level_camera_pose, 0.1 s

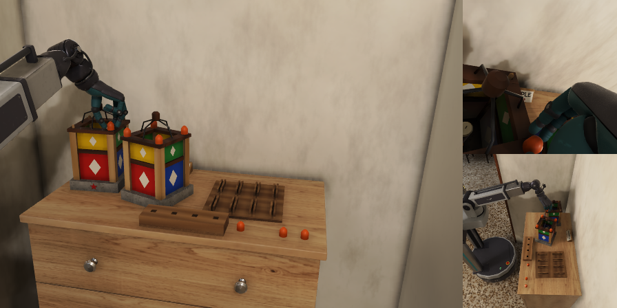R -338 332 1205, 1 100 2, 78 -2 63, 21, tips 15 29 122, 24 65 123, 6 65 123, -8 29 66, -17 31 57. Base. Camera 1492, 1 33 95, 100 -3 0
R416583551501600502578498563021t500500500i500500500m500500500r500500500l500500500 B500500500

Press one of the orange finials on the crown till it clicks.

R415581551500600501578500563022i500501500m500501500r499501509l499501507
